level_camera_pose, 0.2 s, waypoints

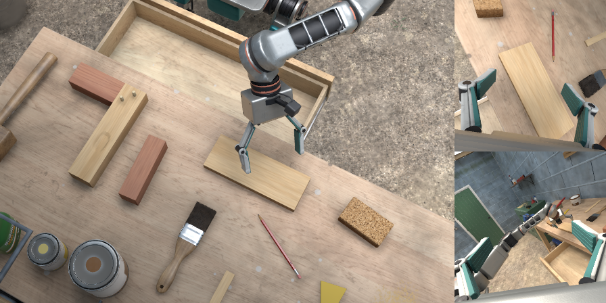R -155 1010 1032, 61 7 -79, -77 28 -57, 144. L 72 1350 493, 10 80 -58, -90 -17 -39, 124. Camera 2305, -2 93 35, 100 2 0
R461752508561507421423528443144 L518837373510580442410483461124

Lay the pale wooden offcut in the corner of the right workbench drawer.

L515839372527580447417492445124
